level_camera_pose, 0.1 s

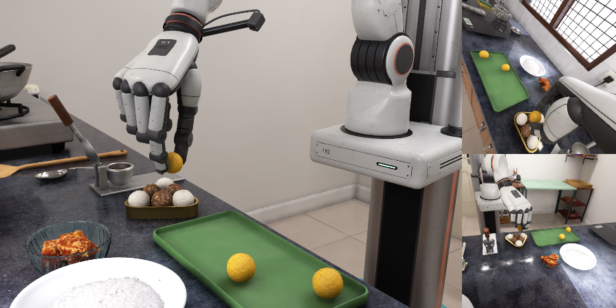R -93 217 736, 0 100 -1, -44 -1 -90, 14, tips 21 41 177, 21 90 179, 9 62 94, -14 59 84, -31 58 76. Camera 309, 0 28 96, 100 0 0
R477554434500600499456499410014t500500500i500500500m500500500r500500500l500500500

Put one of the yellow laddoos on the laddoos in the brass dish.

R477554434499600499456499410000t501506499i500495499l501500501
